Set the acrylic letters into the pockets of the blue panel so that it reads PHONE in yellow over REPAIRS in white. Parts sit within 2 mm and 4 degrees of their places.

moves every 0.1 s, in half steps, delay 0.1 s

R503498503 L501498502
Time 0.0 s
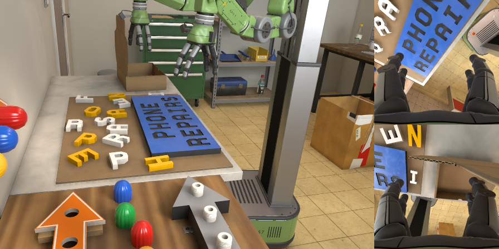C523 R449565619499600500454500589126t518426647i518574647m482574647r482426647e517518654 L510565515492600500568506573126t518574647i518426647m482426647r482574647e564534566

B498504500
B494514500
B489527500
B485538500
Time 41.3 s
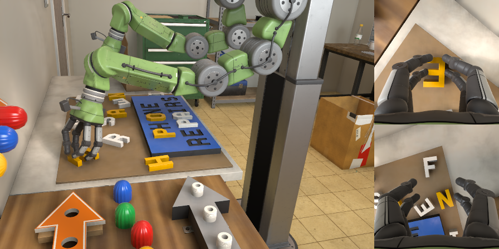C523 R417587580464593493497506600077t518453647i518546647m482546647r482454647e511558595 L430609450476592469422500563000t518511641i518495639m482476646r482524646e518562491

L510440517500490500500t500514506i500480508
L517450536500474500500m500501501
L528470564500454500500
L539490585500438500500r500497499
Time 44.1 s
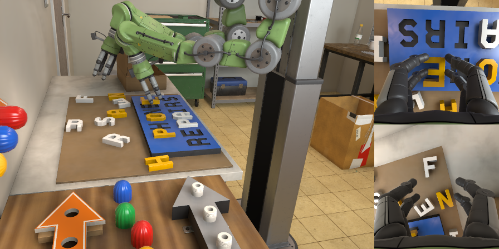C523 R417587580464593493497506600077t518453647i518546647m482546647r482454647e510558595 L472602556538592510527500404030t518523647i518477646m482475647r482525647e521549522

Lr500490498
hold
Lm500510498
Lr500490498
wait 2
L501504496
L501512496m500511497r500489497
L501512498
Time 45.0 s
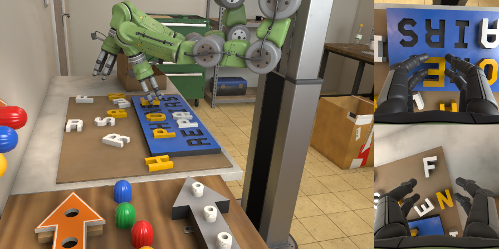C523 R417587580464593493497506600077t518453647i518546647m482546647r482454647e510558595 L472603556538592510527500404030t518523647i518477646m482475647r482524647e521550522

L501510498
L501508498
L502508499
L504502499502498501500m500512497
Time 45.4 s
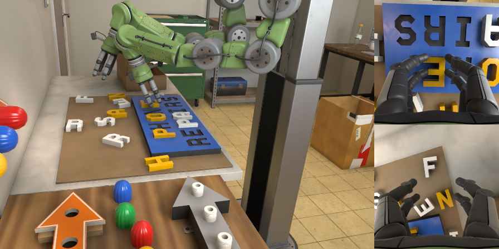C523 R417587580464593493497506600077t518453647i518546647m482546647r482454647e510558595 L471605555538592510527500404030t518523647i518477646m482475647r482524647e520551522

L504500499r500488497
L502500499500500500500
Lm500512496
Lr500488496
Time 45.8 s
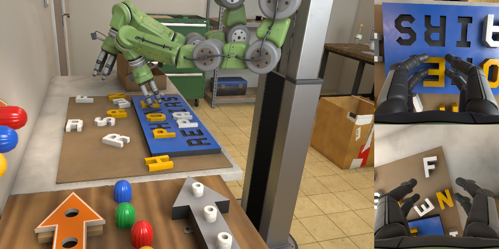C523 R417587580464593493497506600077t518453647i518546647m482546647r482454647e510558595 L471606555538592511527500404030t518523647i518477646m482476647r482524647e520552522

Lt500503500i500497501m500510497r500490497
Lt500508500i500492500m500503497r500497497
Lt500509500i500490500m500500498r500500498
Lm500499498r500502498
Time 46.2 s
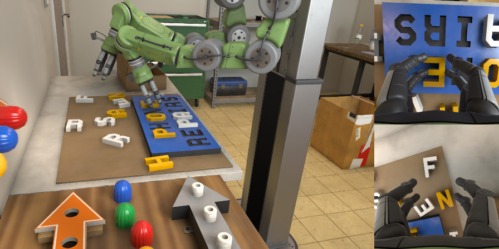C523 R417587580464593493497506600077t518453647i518546647m482546647r482454647e510558595 L471606556538592510527500404044t518530647i518471647m482475645r482525646e520552522

Li500496500m500498499r500503499
Lm500497500r500503500
L502498499m500495501r500505501
Lm500494502r500505502
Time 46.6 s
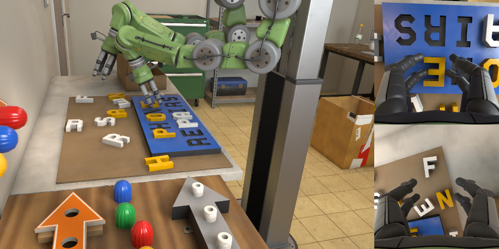C523 R417587580464593493497506600077t518453647i518546647m482546647r482454647e510558595 L471606556538592510527500404050t518533647i518467647m482471645r482529645e520552522

L502494499r500504501
L502470499
L501444496
L495436482496494505500
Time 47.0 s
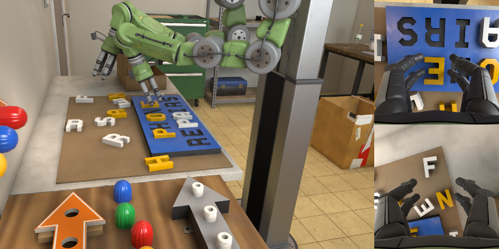C523 R417587580464593493497506600077t518453647i518546647m482546647r482454647e510558595 L471600555538592511527500404050t518533647i518467647m482467647r482533646e520547522

L486438461492488512500
Re498502499 L474442428488480522500e520462472
R505500495502498501500 L468448400484472527500
R520508487504488499500t500504500i500494500m500494500r500506500 L469468388482468528500
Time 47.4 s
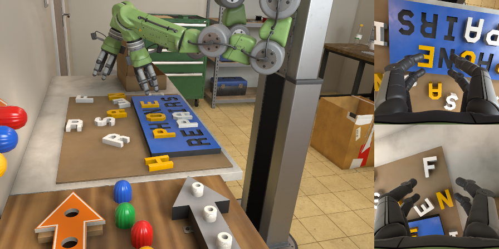C523 R417587580464593493496506600077t518453647i518546647m482546647r482454647e511558595 L466588541523597507541497409050t518533647i518467647m482467647r482533646e525539516

R540520476504476499500t500502500i500499500m500499500r500501500 L472488382484468529500
R561536461506458500500t500505499i500493499m500493499r500507499 L478500378486466527500
R574554450506442500500t500499500i500502500m500502500r500498500 L486504378487466525500
R568552450506440502500 L495502376487466525500
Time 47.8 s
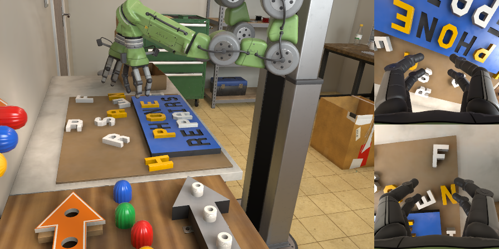C523 R428595572467593487468501595069t518457647i518542646m482542646r482458646e520562596 L460587516502600500563499422050t518533647i518467647m482467647r482533646e532547508

R552542456502446501500 L501498376489466524500
R530532467500462500500 L507494377492466523500
R514526481500478500500 L513494377492466521500
R506514493500490500500 L522494377495468519500
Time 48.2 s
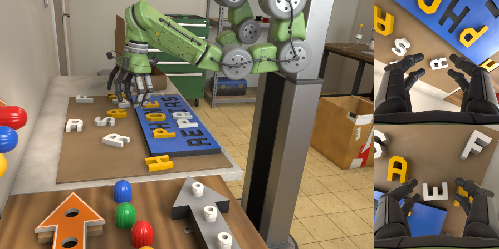C523 R436603565471594480442499581074t518455647i518545647m482545647r482455647e526564596 L461586489486599493580507440050t518533647i518467647m482467647r482533646e540554502

L529494379495468517500
L539496382496466515500
R502498501 L546496386496466515500
L552494388498466514500
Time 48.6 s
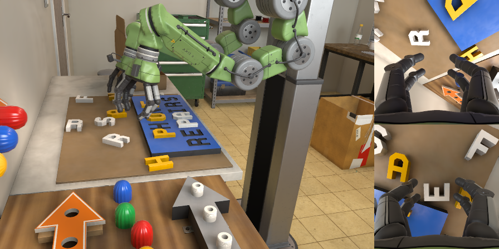C523 R436603564471594479441500580074t518455647i518545647m482545647r482455647e526565596 L468584464476596486590517461050t518533647i518467647m482467647r482533646e546560497

L557494391499466512500
L562496395499468510500
L570498399500468508500
L577496403498466506500
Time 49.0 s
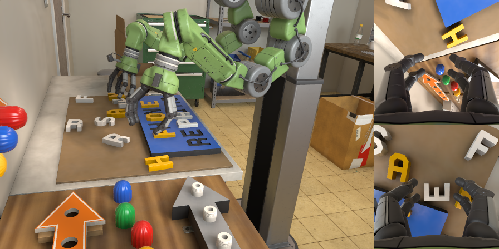C523 R436603564471594479441500580074t518455647i518545647m482545647r482455647e526565596 L481584440472594481595525483050t518533647i518467647m482467647r482533646e551564493

L581496408499466504500
L588494414499466504500
L591492419499466502500
L598488425500466500500
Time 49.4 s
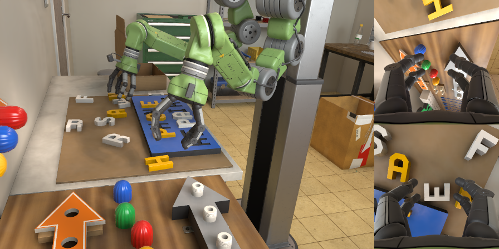C523 R436603564471594479441500581074t518455647i518545647m482545647r482455647e526565596 L500583422475593474596528507050t518533647i518467647m482467647r482533646e555565490

L600484430499466498500
L604482440499466498500
L607482445499466498500
L602484456497468495500
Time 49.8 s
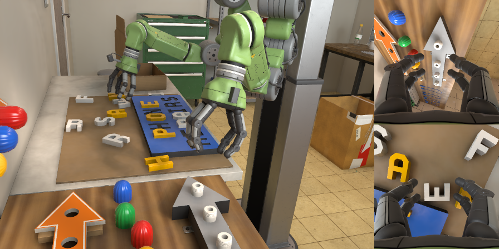C523 R436603564471594479441500581074t518455647i518545647m482545647r482455647e526565596 L522579408482593469591528531050t518533647i518467647m482467647r482533646e559563486

L588490466498472493500
L562508480497480495500
L536526489497488497500
L515524498499494498500
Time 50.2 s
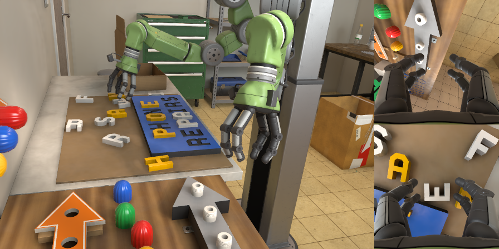C523 R436603564471594479441500581074t518455647i518545647m482545647r482455647e526565596 L537582402490593465586526545050t518533647i518467647m482467647r482533646e561564486

hold
L501498502
hold
hold
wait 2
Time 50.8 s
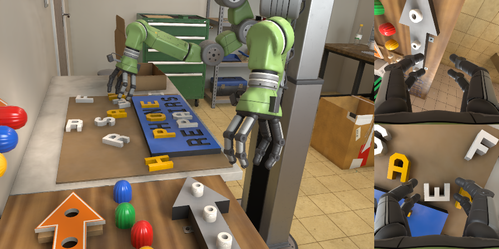C523 R436603564471594479441500581074t518455647i518545647m482545647r482455647e526565596 L537582402491593465586525545050t518533647i518467647m482467647r482533646e561565486

L499498504
hold
hold
hold
R501514502
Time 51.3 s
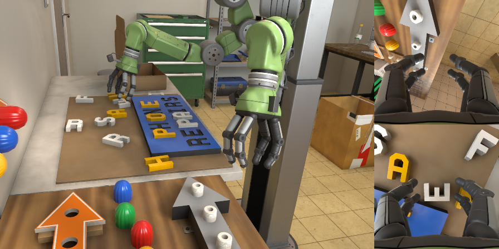C523 R436603564471594479441500581074t518455647i518545647m482545647r482455647e526565596 L536582402491593465586525545050t518533647i518467647m482467647r482533646e561565486

R501530502498502501500
R501532502
R501524502t500502500i500498500m500498500r500502500
R501512502t500504500i500495500m500495500r500505500
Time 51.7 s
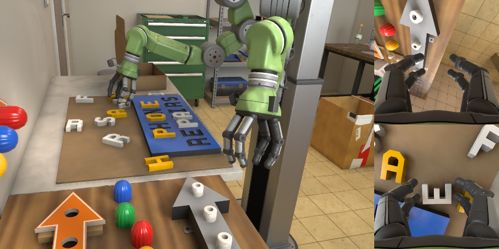C523 R436609564471593479441500581074t518455647i518545647m482545647r482455647e527567597 L536582402491593465586525545050t518533647i518467647m482467647r482533646e561565486

Rt500504500
Rt500505500i500495500m500495500r500505500
R502500501t500508499i500489499m500489499r500511499
Rt500516497i500476495m500475495r500525495
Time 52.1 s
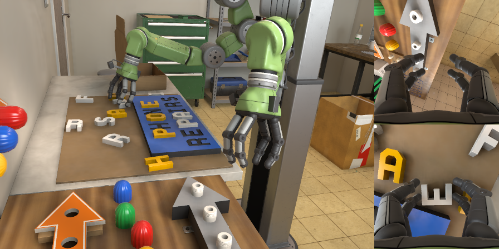C523 R436610564471593479441500581060t518462647i518538647m482540647r482460647e527567597 L536582402491593465586525545050t518533647i518467647m482467647r482533646e561565486

R501494502t500499500i500501500m500498500r500502500
R501472502m500499500r500501500
R504448499500502500500t500492501
R516442488500512500500
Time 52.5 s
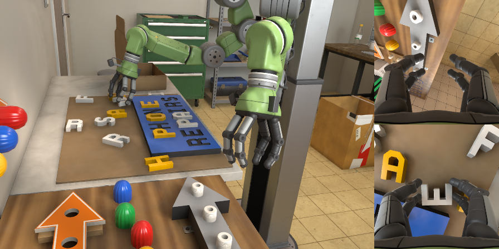C523 R436604564470593479442500581059t518462647i518537647m482541647r482459647e527565596 L536582402491593465586525545050t518533647i518467647m482467647r482533646e561565486

R531452471500524500500m500497500r500503500
R554472447500544500500
R576490428501560498500m500496499r500504499
R587498420501568498500
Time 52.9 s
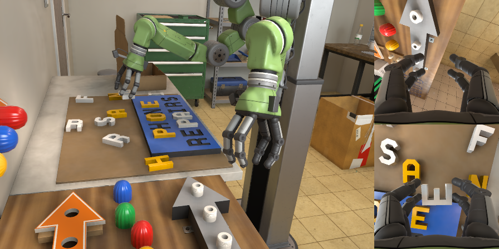C523 R449598552465593491475500597061t518461647i518538647m482541647r482460647e532565596 L537582402491593465586525545050t518533647i518467647m482467647r482533646e561565486

R587500418500570500500m500495499r500504499
R587500418500570500500r500505500 L501500502
R587500418498570499500
R590500417498570499500m500495500
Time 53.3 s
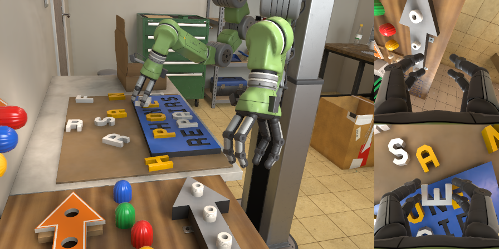C523 R465598537464593508520500598061t518461647i518538647m482540646r482459647e533564590 L537582402491593465586525545050t518533647i518467647m482467647r482533646e561565487

R591498417499570498500r500506500
R592498416499572498500m500494500
R592498416498570499500
R592498416498570499500r500506499
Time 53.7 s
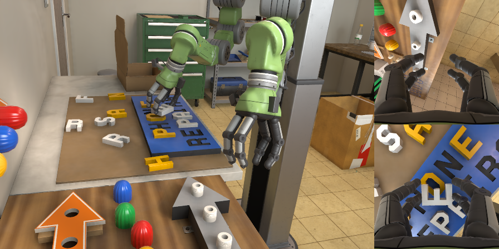C523 R485598519472593524566500575061t518461647i518538647m482540647r482460647e530558574 L536582402491593465586525545050t518533647i518467647m482467647r482533646e561565487

R591498419499570498500m500493500r500507499
R585502426499564498500
R573508437499554498500
R552514456499538498500m500492499
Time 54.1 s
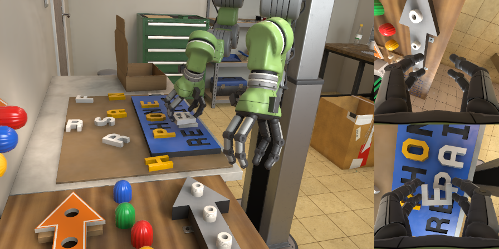C523 R504599503486593534593501537061t518461647i518538647m482540647r482460647e530546557 L537582402491593465586525545050t518533647i518467647m482467647r482533646e561565487

R529518477496522499500r500507499
R510514493496510499500
R502504501m500492499r500508499
hold
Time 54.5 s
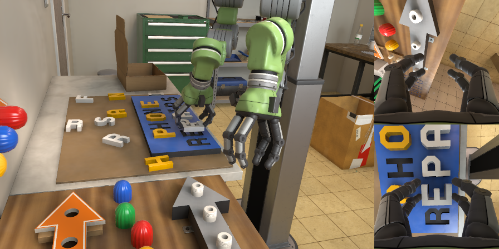C523 R508602500490593535596501527061t518461647i518538647m482540647r482460646e530548553 L536582402491593465586525545050t518533647i518467647m482467647r482533646e561565487

Rm500491499
Rr500509500
hold
R502506501
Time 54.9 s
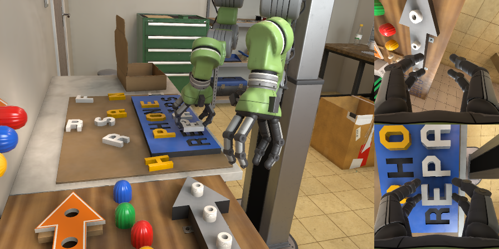C523 R508602500490593534596500527061t518461647i518538647m482540647r482460647e530548553 L537582402491593465586525545050t518533647i518467647m482467647r482533646e561565487

R502514499
R502516501m500490499r500510499e499504496
R499512502e499500498
R501508502e499502498
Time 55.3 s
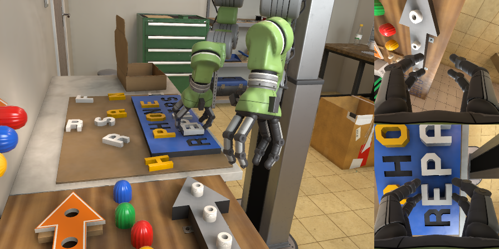C523 R508605499490593535596500527061t518461647i518538647m482540647r482460647e530549553 L536582402491593465586525545050t518533647i518467647m482467647r482533646e561565487

R501506502e499502498
R501502502r500511498e499500498
Re499500498
Rm500489499
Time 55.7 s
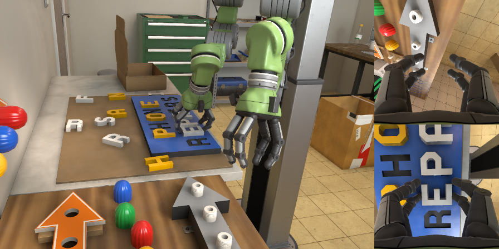C523 R508606499490593535596500527061t518461647i518538647m482540647r482460647e530549553 L537582402491593465586525545050t518533647i518467647m482467647r482533646e561565487

hold
Rt500497500i500503500m500492499r500508499
Rt500491500i500509500m500498500r500501500
Rt500491500i500509500m500501500r500499500
Rm500502500r500498500
